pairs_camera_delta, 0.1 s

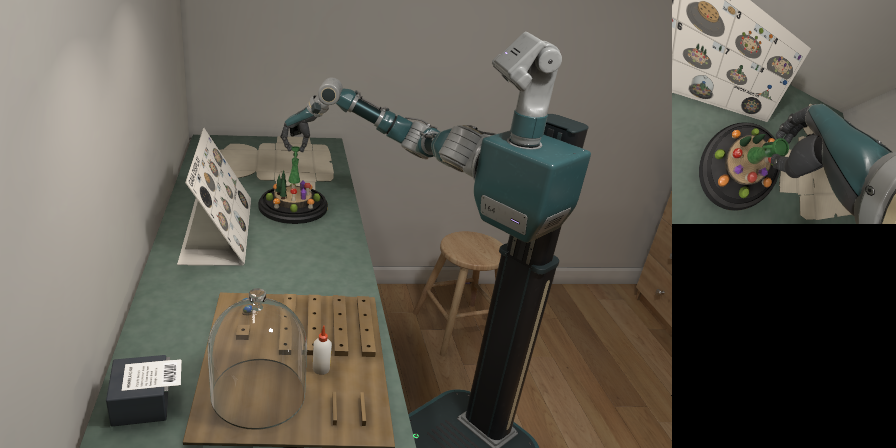R -132 -252 1949, -5 88 48, -97 -16 18, 24, tips 16 26 125, 24 65 125, 6 66 125, -10 42 57, -22 42 51. Base. Camera 965, 6 -87 -49

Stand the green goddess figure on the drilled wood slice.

position x=-5 y=+17 z=+21 rotation rx=+0.4 ry=-0.1 rz=+0.3 grip=-15 thumb thumb_x=+0 thumb_y=+7 thumb_z=-2 index index_x=-1 index_y=-3 index_z=-1 middle middle_x=+0 middle_y=-4 middle_z=-2 ring ring_x=+0 ring_y=+0 ring_z=+0 little little_x=+0 little_y=+0 little_z=+0 | base forward=+0 left=+0 turn_left=+0.0
